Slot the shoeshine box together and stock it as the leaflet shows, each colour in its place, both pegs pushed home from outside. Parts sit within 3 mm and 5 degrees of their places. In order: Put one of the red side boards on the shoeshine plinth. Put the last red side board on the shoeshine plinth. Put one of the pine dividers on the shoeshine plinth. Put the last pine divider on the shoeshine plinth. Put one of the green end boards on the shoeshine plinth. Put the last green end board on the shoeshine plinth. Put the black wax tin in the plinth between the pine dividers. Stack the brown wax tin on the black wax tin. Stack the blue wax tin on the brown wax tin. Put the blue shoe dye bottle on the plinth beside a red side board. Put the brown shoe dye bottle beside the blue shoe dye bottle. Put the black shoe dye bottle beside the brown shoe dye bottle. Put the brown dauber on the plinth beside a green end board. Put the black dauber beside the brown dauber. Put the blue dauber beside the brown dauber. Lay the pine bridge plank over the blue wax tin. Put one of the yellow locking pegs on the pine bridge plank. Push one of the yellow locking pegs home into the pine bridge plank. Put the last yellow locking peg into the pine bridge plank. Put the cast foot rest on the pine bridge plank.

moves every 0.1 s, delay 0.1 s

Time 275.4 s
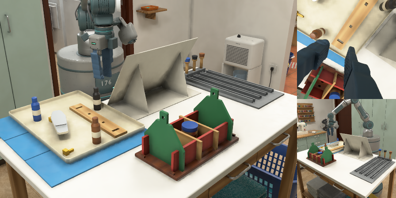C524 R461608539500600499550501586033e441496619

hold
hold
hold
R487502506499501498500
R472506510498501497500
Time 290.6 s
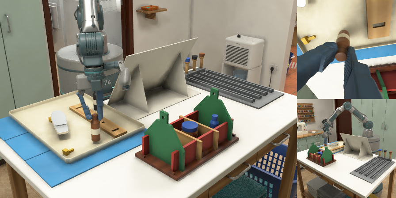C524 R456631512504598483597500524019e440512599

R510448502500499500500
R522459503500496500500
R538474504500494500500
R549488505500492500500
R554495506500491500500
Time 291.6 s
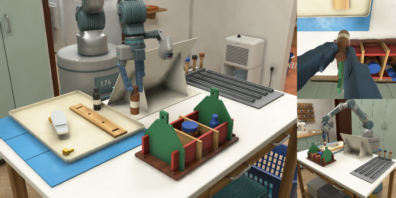C524 R496614516507599485590501544019e459511605

R554498506499491499500
R554498507500492499500
R554499507500492499500
R554499506500491500500
R553498506500491500500
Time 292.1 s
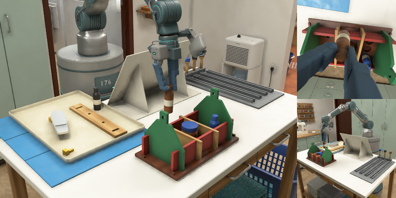C524 R526614519510599486581500558019e473520604

R552502506500492499500
R550508506499492499500
R540520505499493499500
R525535504
R510540502500498499500
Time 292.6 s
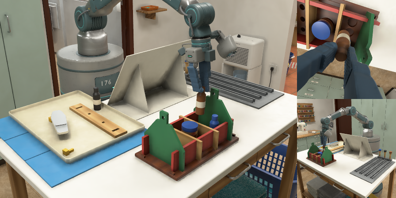C524 R551620522511599487572501569019e486535602

R502534501
R499521501
R498508501
R498500501
hold
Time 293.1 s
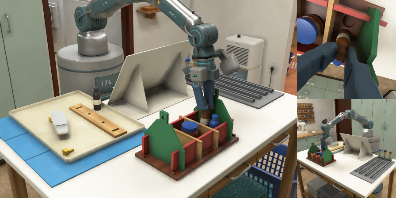C524 R553633522512598487572500570019e487539600

hold
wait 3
R498499501
hold
R499498501
hold
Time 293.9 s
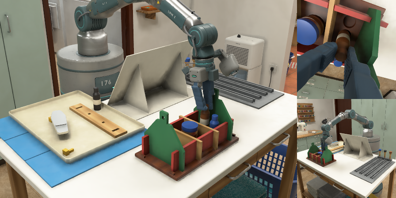C524 R552633522512599488572500570019e487539600

hold
R500499501501500498500
R500500501502500497500
R499501501
hold
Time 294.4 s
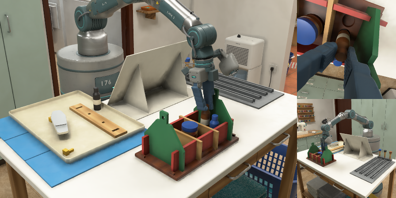C524 R553634522514598489572497570019e486540599

R500500502
R500501501
R499502501
R499503501
R499504501
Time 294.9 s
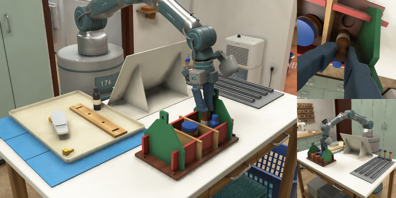C524 R553635522514598489572497570019e487541599

R499504502
R499502502
hold
hold
R499502500
R499506500
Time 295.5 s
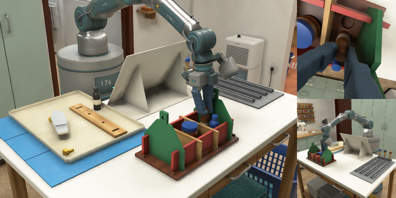C524 R553637522514598489572497570019e487542599

R499506501
R499503502500500500515
R499501502500500500509
hold
hold
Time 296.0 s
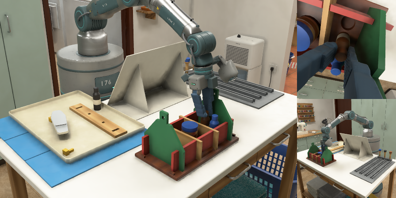C524 R553640522514598489572497570031e487543598

hold
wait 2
R500497502
R501493502
R500485502
R498476503500500500505
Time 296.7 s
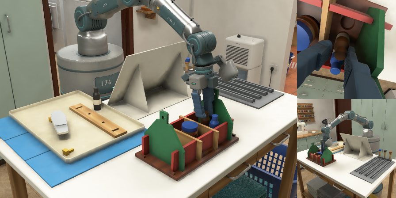C524 R553638522514598490572497570028e487541599

R491465506
R482458512
R471461519
R462469525
R457474527
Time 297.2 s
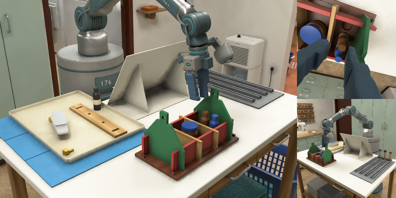C524 R544621528515598489572497570033e478521607

R456475528
R457475528
R457475528
R457476528
R457476529
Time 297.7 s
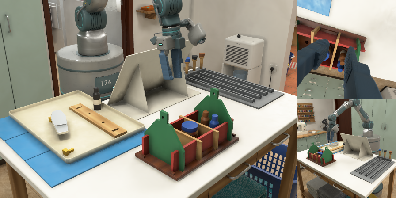C524 R521608542515598489572497570033e462500622

R457475529502500502500
R458475529
R458476529502501502500
R458476530502501502500
R458477531503500503500
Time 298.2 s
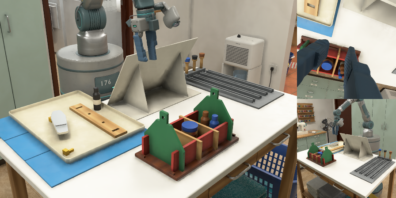C524 R496594559513599490572497569033e447487639

R459480532503500504500
R458492531503500505500
R457506529504500506500
R457520524504500505500
R458530519503501504500
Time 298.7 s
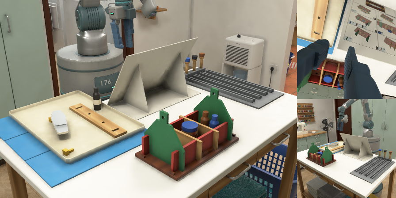C524 R474594574506600495572499569033e437482652

R460535516503501503500
R462538515502500503500
R464539514501500503500
R465540513501500503500
R468543510501500502500
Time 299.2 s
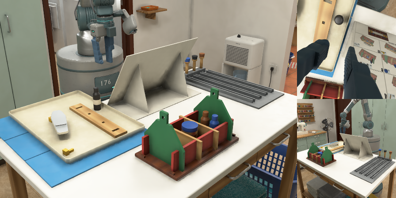C524 R456613580502600499573499569033e435483646

R473543508501500502500
R483537506
R493528503
R499515502
R500504502
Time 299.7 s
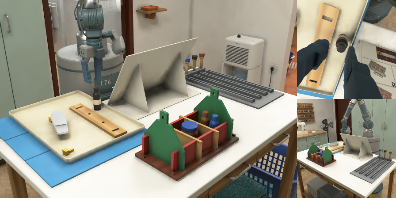C524 R446633583500600500573500569033e436488632

hold
R500498501
hold
hold
R501499501
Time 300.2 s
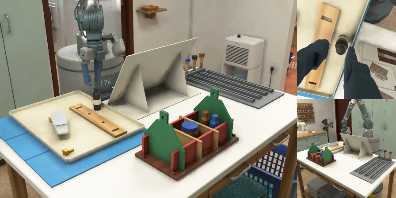C524 R446633583500600500573500569033e436488633

R501499501
hold
hold
R502502500
R504506499
R503514499
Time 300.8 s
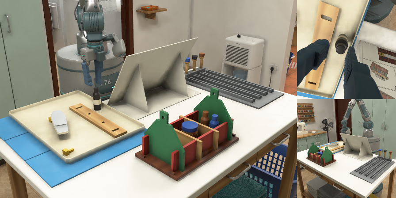C524 R447634582500600500573500569033e437489631

R501519501500500499500
R499516501
R498509500
R498503500
hold
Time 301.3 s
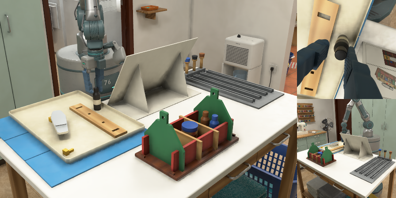C524 R447641582501600500573499569033e438492624

hold
R500498501500500500467
hold
hold
hold
hold
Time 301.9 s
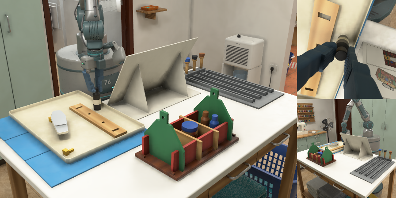C524 R446641581501600500573499569019e438492624

hold
R500498502
R500492501
R500482501
R502466501
R504452501
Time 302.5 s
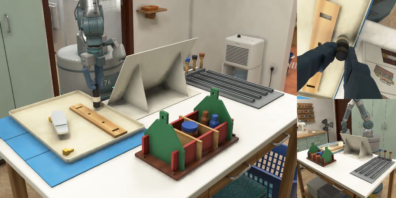C524 R447634581501600500573499569019e436489631

R509446500
R514446498
R519447496
R522447496
R525448495500500500500
